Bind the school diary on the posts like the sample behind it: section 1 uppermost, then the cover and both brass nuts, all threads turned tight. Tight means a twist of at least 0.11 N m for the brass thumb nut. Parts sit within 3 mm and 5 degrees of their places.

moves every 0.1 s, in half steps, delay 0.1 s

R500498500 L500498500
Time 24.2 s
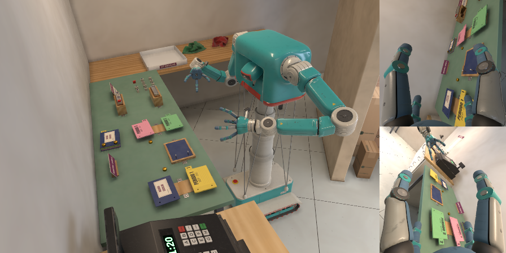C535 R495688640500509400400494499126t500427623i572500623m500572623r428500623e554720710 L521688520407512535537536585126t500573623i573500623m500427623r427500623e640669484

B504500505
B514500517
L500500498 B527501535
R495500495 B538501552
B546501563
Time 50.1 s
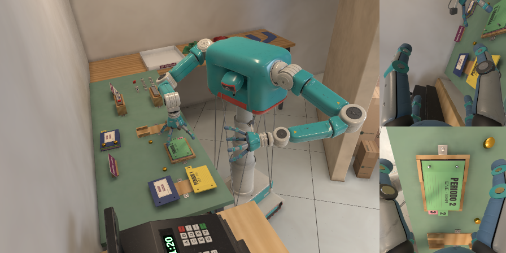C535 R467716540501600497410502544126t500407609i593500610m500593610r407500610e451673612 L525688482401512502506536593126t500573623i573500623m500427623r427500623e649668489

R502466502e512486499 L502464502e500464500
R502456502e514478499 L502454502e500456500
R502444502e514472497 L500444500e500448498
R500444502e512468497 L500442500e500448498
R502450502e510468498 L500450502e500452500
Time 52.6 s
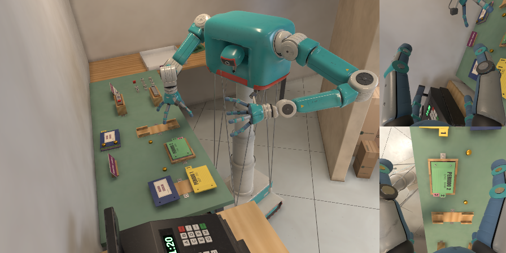C535 R468681536501600497409502542126t500407609i593500610m500593610r407500610e461651605 L528653480401512498503536593126t500573623i573500623m500427623r427500623e653632492

R504496499 B508503548
L502498500 B510504554
B512505560
B513507563
B513509563
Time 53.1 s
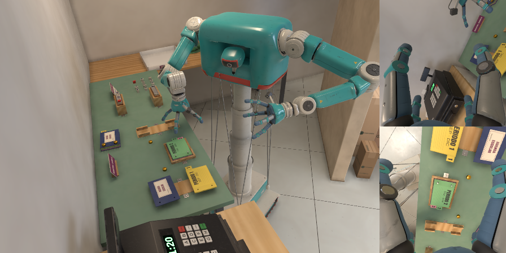C535 R481681515502600498402502520126t500407609i593500610m500593610r407500610e459651578 L552653474403512477482536591126t500573623i573500623m500427623r427500623e672632514

B513511561
R500498500 B515513565
L502498500 B516516565
B516517561
B516519559
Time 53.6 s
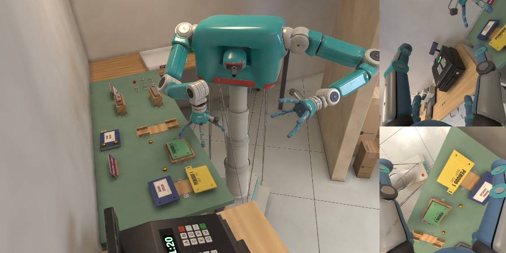C535 R504681491502600498400502490126t500407609i593500610m500593610r407500610e464651545 L584653472415512449456536582126t500573623i573500623m500427623r427500623e687631546

B515521556
B514524552
B512525547
B511527541
B509529533
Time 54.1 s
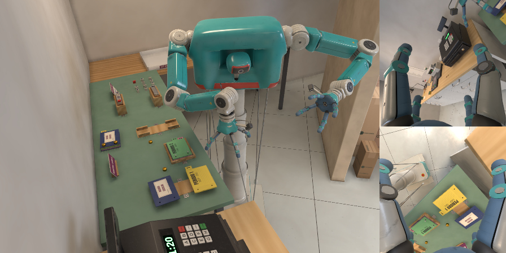C535 R530681474503600499407502464126t500407609i593500610m500593610r407500610e476651516 L612653478431512429436536568126t500573623i573500623m500427623r427500623e691631575

B507531524
L500498498 B505532515
B503533506
B501534496
R497496503
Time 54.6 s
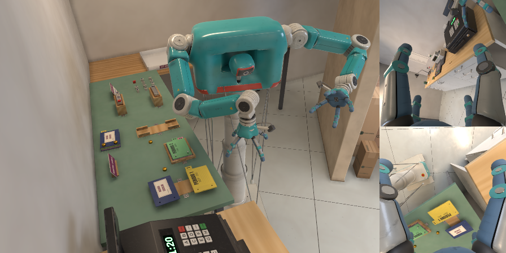C535 R543681467503600500412502453126t500407609i593500610m500593610r407500610e483651505 L624653481440512421428536559126t500573623i573500623m500427623r427500623e691632585

hold
L499496504
hold
hold
hold
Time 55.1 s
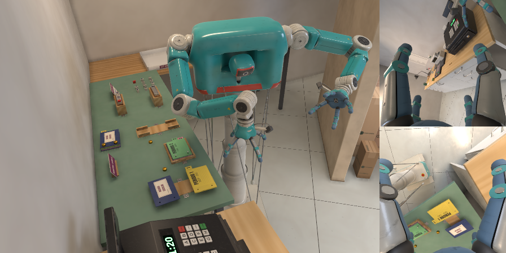C535 R541681468503600499411502455126t500407609i593500610m500593610r407500610e481651506 L622653480439512422429536561126t500573623i573500623m500427623r427500623e691632582

hold
R485506506500504500500e480504503 B500500500
R466518512500510500500e463516508
R442534513502520500500
R429544522502530502500 L502496508
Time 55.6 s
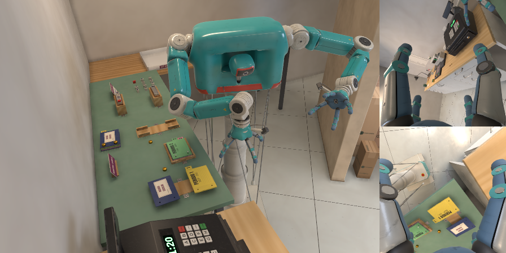C535 R535684467503600500408503460126t500407609i593500610m500593610r407500610e474654508 L621653477438512422430536561126t500573623i573500623m500427623r427500623e691632581

R413550534500544502500 L506494515
R395560534500556502500 L501496506
R387572528500564502500
R393578527501566504500 L497498495
R410588527501564504500e447544574 L500498500
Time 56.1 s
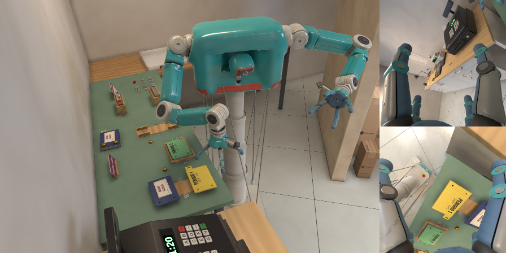C535 R509701475502600499400502507126t500407609i593500610m500593610r407500610e456669525 L622653479439512422429536561126t500573623i573500623m500427623r427500623e691631582

R425600523500558502500
R446600516500544502500
R469592509500530502500 L498498498
R486572503500516500500
R494548501
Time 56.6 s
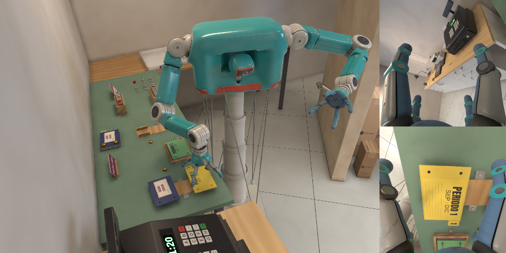C535 R495726480500600501412500547126t500407609i593500610m500593610r407500610e452677539 L622653479439512422429536561126t500573623i573500623m500427623r427500623e691632582

R498522502
R500506502
hold
hold
R500506508
